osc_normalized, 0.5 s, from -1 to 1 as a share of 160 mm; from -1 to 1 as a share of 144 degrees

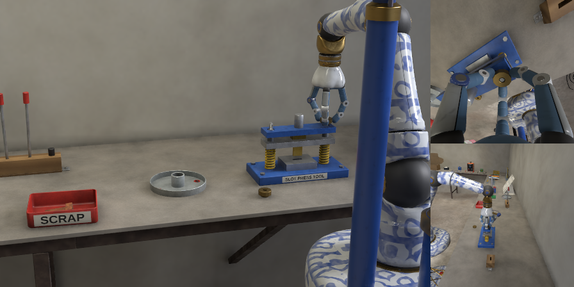R 535 -39 158, 0 0 -100, -88 -48 0, 31, tips 0 -24 146, 21 11 147, -19 12 146. Base. Camera -1044 708 657, 92 -25 -32, -26 -97 0

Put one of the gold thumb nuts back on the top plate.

[0.000, 0.002, -0.001, 0.000, 0.000, 0.273, 0.37, 0.000, -0.036, 0.001, 0.049, 0.027, 0.000, -0.037, 0.019, 0.001, 0.000, 0.000, 0.000]
